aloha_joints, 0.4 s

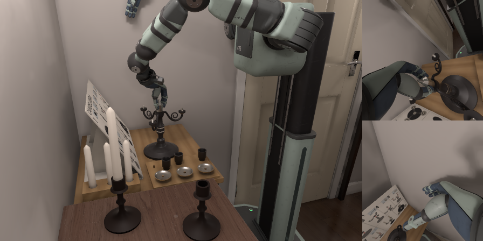R joints 170 -1 14 95 38 -50 67, 517 -205 539, 32 33 -89, 20 -94 -28, 81, tips 13 -10 103, 18 89 104, 3 90 105, -11 90 102. L joints 113 -2 32 83 -8 -47 -104, 432 -41 199, 0 0 -100, 62 78 0, 23, tips 13 -21 105, 20 -56 106, 5 -58 105, -9 -35 47. Torso joints 805. Base. Camera 515 883 515, -16 -91 -38, -98 18 -1
[1.978, -0.027, 0.562, 1.448, -0.147, -0.827, -1.815, 0.28, 0.013, -0.021, 0.105, 0.020, -0.056, 0.106, 0.005, -0.058, 0.105, -0.009, -0.035, 0.047, 2.975, -0.024, 0.244, 1.660, 0.664, -0.877, 1.176, 1.00, 0.013, -0.010, 0.103, 0.018, 0.089, 0.104, 0.003, 0.090, 0.105, -0.011, 0.090, 0.102, 0.805, 0.000, 0.000, 0.000]

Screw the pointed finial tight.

[1.989, 0.009, 0.578, 1.506, -0.132, -0.730, -1.757, 0.11, 0.013, -0.024, 0.104, 0.019, -0.054, 0.105, 0.005, -0.057, 0.105, -0.009, -0.036, 0.047, 2.974, -0.024, 0.243, 1.659, 0.664, -0.877, 1.175, 1.00, 0.013, -0.010, 0.103, 0.018, 0.089, 0.104, 0.003, 0.090, 0.105, -0.011, 0.090, 0.102, 0.805, 0.000, 0.000, 0.000]
